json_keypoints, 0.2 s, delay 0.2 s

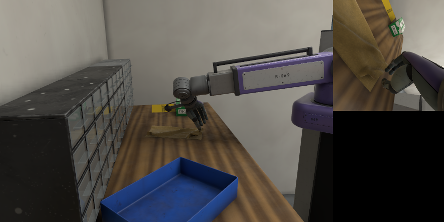R 227 -462 47, -25 32 -91, -78 -62 0, 21, tips 15 30 121, 21 66 123, 4 66 122, -12 69 120, -28 70 108. Camera 1093 163 423, -70 -66 -28, -68 73 -3
{"arm": {"points": [257.7, -500.3, 156.3, 243.3, -449.2, 46.8, 211.3, -474.6, 46.7], "thumb": [15.4, 30.4, 121.2], "index": [21.1, 66.1, 122.6], "middle": [4.1, 66.4, 122.3], "ring": [-12.3, 68.5, 119.6], "little": [-27.9, 70.1, 108.0]}}

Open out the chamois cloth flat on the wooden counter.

{"arm": {"points": [272.1, -493.9, 152.4, 251.8, -448.3, 41.5, 222.8, -475.8, 42.7], "thumb": [14.9, 30.5, 121.0], "index": [21.1, 66.7, 122.9], "middle": [4.1, 66.3, 122.8], "ring": [-12.3, 64.5, 119.6], "little": [-27.9, 66.2, 108.0]}}
